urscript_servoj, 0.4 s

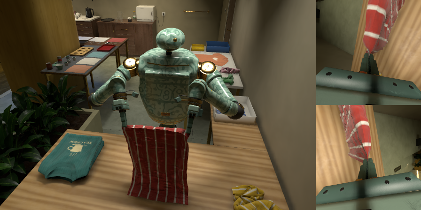R joints 60 34 -37 118 96 -122 3, 512 -152 1177, 54 27 -80, 83 1 56, 3. L joints 64 33 -42 119 99 -133 15, 506 159 1173, 55 -13 -83, -83 -1 -55, 2. Torso joints 414. Base. Camera 1330 155 1801, -85 -15 -51, -17 99 0
servoj([1.0510, 0.5969, -0.6458, 2.0589, 1.6736, -2.1317, 0.0503]) # right
rq_move(249) # right
servoj([1.1084, 0.5822, -0.7316, 2.0795, 1.7210, -2.3225, 0.2670]) # left
rq_move(250) # left
set_torso([0.414])
set_base([0.000, 0.000, 0.0000])

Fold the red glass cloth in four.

servoj([1.0318, 0.6878, -0.7164, 2.1755, 1.8315, -2.1612, 0.2207]) # right
rq_move(243) # right
servoj([1.1010, 0.6673, -0.8103, 2.1950, 1.8980, -2.3479, 0.4442]) # left
rq_move(255) # left
